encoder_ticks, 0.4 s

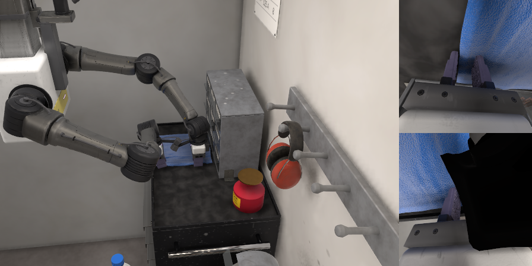R joints 69 18 -103 105 -129 77 -86, 442 -8 18, 24 1 -97, 2 -100 -1, 24. L joints 84 -1 -125 57 -75 58 -124, 596 -11 15, 0 0 -100, -2 100 0, 28. Torso joints 512. Base. Camera 456 -1242 983, 10 83 -55, 99 -12 0
2835,2258,873,3238,578,2923,1068,24,3006,2036,625,2695,1198,2706,641,28,512,0,0,2048

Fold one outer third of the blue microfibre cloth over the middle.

2833,2257,869,3236,577,2924,1067,10,3003,2041,625,2702,1196,2698,643,18,511,0,0,2048
